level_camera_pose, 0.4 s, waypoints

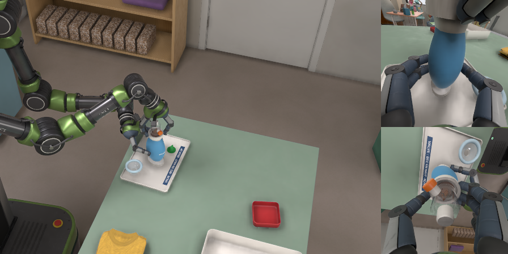R -63 1402 1331, 0 100 0, -100 0 -3, 49, tips 0 -33 145, 12 34 147, -12 31 146. L -73 1493 1333, 77 22 -60, -61 -3 -79, 54, tips 0 36 144, 12 -35 146, -12 -34 145. Base. Camera 2414, 3 72 70, 100 -5 0
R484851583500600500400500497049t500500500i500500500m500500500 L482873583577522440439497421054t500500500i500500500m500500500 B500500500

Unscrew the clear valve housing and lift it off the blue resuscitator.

R485849583501600500402501480034t500514497i500485497m500489498 L482874583576523440439497421039t500471492i500522495m500527491
